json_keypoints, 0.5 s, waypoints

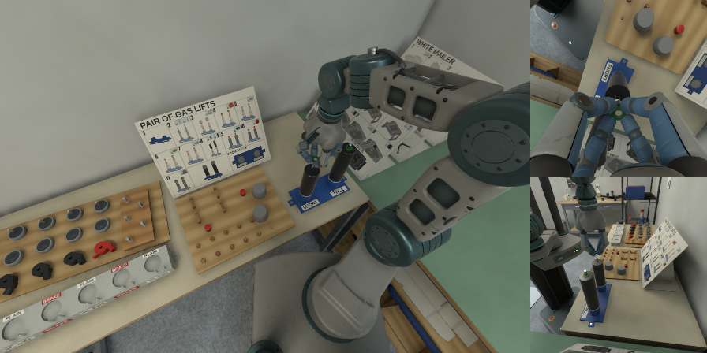R 430 22 246, -1 1 -100, 100 9 -1, 16, tips 0 -17 158, 17 0 158, 0 18 158, -18 0 157. Base. Head 1 57. Camera 10 164 785, 55 1 -84, 2 -100 0
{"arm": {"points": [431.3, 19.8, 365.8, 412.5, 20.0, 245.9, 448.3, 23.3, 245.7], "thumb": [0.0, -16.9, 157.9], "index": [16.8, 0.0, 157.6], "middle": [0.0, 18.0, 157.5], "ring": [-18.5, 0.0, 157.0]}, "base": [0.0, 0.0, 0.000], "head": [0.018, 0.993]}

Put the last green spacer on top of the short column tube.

{"arm": {"points": [429.3, 22.1, 343.0, 418.0, 21.6, 223.0, 439.2, 23.5, 222.9], "thumb": [0.0, -11.4, 155.6], "index": [9.2, 0.0, 154.2], "middle": [0.0, 10.0, 153.9], "ring": [-12.7, 0.0, 154.3]}, "head": [0.016, 0.993]}
